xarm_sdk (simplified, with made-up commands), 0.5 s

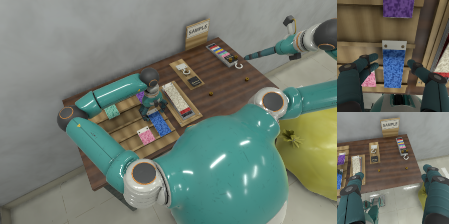R 219 -358 330, 67 -15 -73, -18 -98 4, 126, tips 0 -75 146, 12 74 147, -12 74 147. L 383 42 44, -1 2 -100, -6 -100 -2, 64, tips 0 41 146, 12 -40 147, -12 -40 147. Base. Camera -96 240 811, 49 -28 -83, -53 -85 -3
right.set_servo_cartesian([219.1, -358.1, 330.0, 177.1, -42.9, -8.3])
right.set_gripper_position(850)
right.move_thumb(0.0, -74.9, 145.6)
right.move_index(11.5, 73.6, 146.7)
right.move_middle(-11.5, 73.6, 146.7)
left.set_servo_cartesian([383.1, 42.1, 44.0, -179.0, 0.5, -3.2])
left.set_gripper_position(430)
left.move_thumb(0.0, 41.1, 145.6)
left.move_index(11.5, -39.7, 146.7)
left.move_middle(-11.5, -39.9, 146.8)
base.move(0.0, 0.0, 0.0)

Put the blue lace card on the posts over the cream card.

right.set_servo_cartesian([219.0, -358.0, 330.1, 177.1, -42.9, -8.3])
left.set_servo_cartesian([383.0, 40.5, 21.3, -179.0, 0.4, -2.4])
left.set_gripper_position(433)
left.move_thumb(0.0, 41.6, 145.5)
left.move_index(11.5, -39.5, 146.7)
left.move_middle(-11.5, -40.2, 146.8)
